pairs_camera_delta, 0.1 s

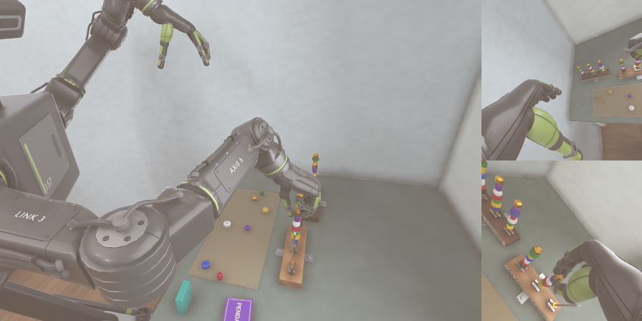R 130 116 635, 3 89 46, 100 -7 7, 10, tips 15 33 124, 24 58 126, 7 59 126, -10 40 66, -21 39 59. L -149 -256 723, 3 88 47, -97 14 -20, 96, tips 15 12 123, 21 -106 124, 4 -106 125, -13 -107 122, -28 -104 102. Base. Camera 544, -4 -88 -47

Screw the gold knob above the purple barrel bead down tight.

R: position x=-1 y=+0 z=+0 grip=-10 thumb thumb_x=+1 thumb_y=+9 thumb_z=-3 index index_x=-1 index_y=-7 index_z=-3 middle middle_x=-1 middle_y=-6 middle_z=-3 ring ring_x=+0 ring_y=+0 ring_z=+0 little little_x=+1 little_y=+0 little_z=+0 | L: position x=+0 y=+0 z=+0 rotation rx=-0.1 ry=+0.0 rz=+0.0
